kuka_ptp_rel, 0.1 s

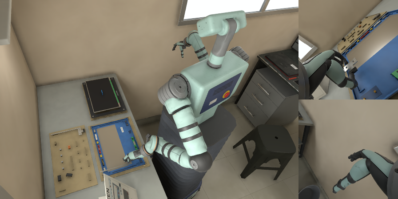R joints 20 18 4 115 56 -120 49, 466 -278 1062, 0 0 -100, 100 0 0, 81, tips 13 -10 103, 18 89 104, 3 90 105. L joints -65 16 -5 126 -24 -60 119, 25 411 864, 13 10 -99, -25 -96 -13, 21, tips 14 -16 90, 14 -62 92, 5 -38 53. Torso joints 401. Base. Camera -448 761 2005, 51 -45 -73, -59 -80 9

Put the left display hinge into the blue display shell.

L: PTP_REL {A1 -0.27, A2 1.05, A3 -3.83, A4 -0.37, A5 -2.97, A6 -2.52, A7 4.68}
L: GRIP(5.9)
